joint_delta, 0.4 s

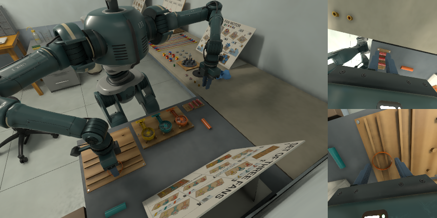R joints 93 68 -114 114 -98 70 -28, 386 -317 29, 0 0 -100, -97 25 0, 68. L joints 111 68 -124 124 -91 74 130, 361 284 92, 0 -1 -100, 97 -25 0, 19. Torso joints 383. Base. Camera 730 -356 592, -54 48 -69, 67 74 -2

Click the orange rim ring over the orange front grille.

R503487468491491471507500 L501500500500501501500500 B500500500
